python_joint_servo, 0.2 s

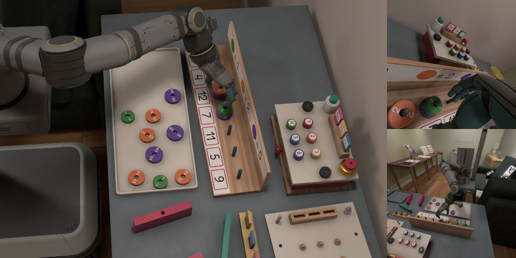R joints -137 -65 -109 88 78 -75 -81, 596 -53 95, 0 0 -100, 64 -77 0, 50, tips 13 8 104, 18 71 105, 4 71 105. Torso joints 496. Base. Camera 385 -813 1226, 10 50 -86, 99 -10 6
arm.servo_j([-2.398, -1.138, -1.907, 1.541, 1.361, -1.313, -1.418])
arm.gripper.move(0.050)
arm.move_thumb(0.013, 0.008, 0.104)
arm.move_index(0.018, 0.071, 0.105)
arm.move_middle(0.004, 0.071, 0.105)
torso.move(0.496)
base.move(0.000, 0.000, 0.000)

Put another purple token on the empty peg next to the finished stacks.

arm.servo_j([-2.376, -1.093, -1.887, 1.722, 1.398, -1.426, -1.185])
arm.gripper.move(0.051)
